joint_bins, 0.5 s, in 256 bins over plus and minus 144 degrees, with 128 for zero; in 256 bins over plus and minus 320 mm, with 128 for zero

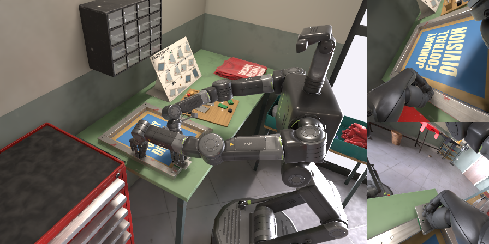R joints 75 1 -79 52 106 -78 -66, 465 89 57, -12 -5 -99, -39 92 0, 0, tips 13 51 120, 21 47 123, 3 59 126, -12 47 119, -28 52 110. L joints 76 6 -66 27 82 -65 -47, 654 96 40, -7 15 -99, -49 85 16, 0, tips 12 -43 123, 21 -45 123, 5 -48 124, -12 -51 122, -28 -88 110. Torso joints 287. Base. Camera 336 986 975, 12 -78 -61, -98 -19 5

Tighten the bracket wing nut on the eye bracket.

127 136 125 143 123 143 152 1 128 128 128 128 128 128 128 128 128 128 128 128 128 128 128 128 128 128 128 128 128 128 2 128 128 128 128 128 128 128 128 128 128 128 128 128 128 128 128 128 128 128
